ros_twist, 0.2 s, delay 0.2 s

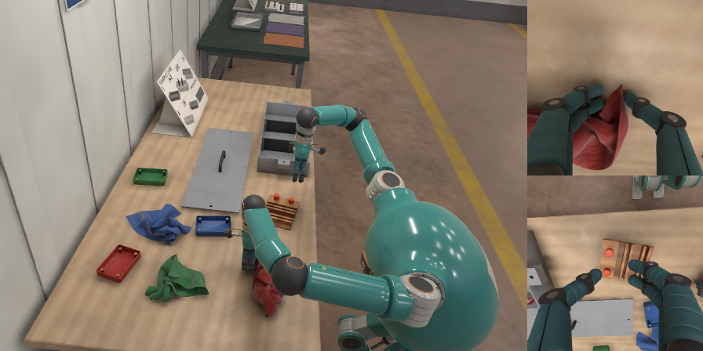R 389 -326 174, 0 -1 -100, 0 100 -1, 35, tips 0 -26 146, 12 25 146, -12 25 146. L 527 -28 17, 0 -1 -100, 0 -100 1, 27, tips 0 21 146, 12 -24 147, -12 -23 147. Base. Camera 495 975 1087, 1 -81 -58, -99 -7 8

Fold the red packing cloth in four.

right_twist: {linear: {x: 0.000, y: 0.000, z: 0.000}, angular: {x: 0.00, y: 0.00, z: 0.00}}
right_gripper: {position: 0.035}
right_thumb: {thumb_x: 0.000, thumb_y: 0.000, thumb_z: 0.000}
right_index: {index_x: 0.000, index_y: 0.000, index_z: 0.000}
right_middle: {middle_x: 0.000, middle_y: 0.000, middle_z: 0.000}
left_twist: {linear: {x: 0.000, y: 0.000, z: 0.000}, angular: {x: 0.00, y: 0.00, z: 0.00}}
left_gripper: {position: 0.011}
left_thumb: {thumb_x: 0.000, thumb_y: -0.017, thumb_z: 0.000}
left_index: {index_x: 0.000, index_y: 0.013, index_z: 0.000}
left_middle: {middle_x: 0.000, middle_y: 0.013, middle_z: 0.000}
cmd_vel: {linear: {x: 0.000, y: 0.000}, angular: {z: 0.00}}
